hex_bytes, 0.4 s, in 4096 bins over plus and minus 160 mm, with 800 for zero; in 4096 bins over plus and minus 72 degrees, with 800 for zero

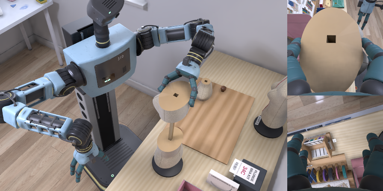R -207 943 504, 0 100 0, 75 0 66, 112, tips 19 -66 131, 19 66 131, -19 66 131, -19 -66 131. L 115 728 667, -45 58 -68, -83 0 55, 102, tips 19 53 132, 19 -65 130, -19 -63 132, -19 72 127. Base. Camera 1996, 0 74 68, 100 0 0

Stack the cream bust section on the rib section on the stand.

80080080080080080000080080080080080080080080080080080080077D8078637FA7F17F83858087F07F5800800800800800800800800800800800800
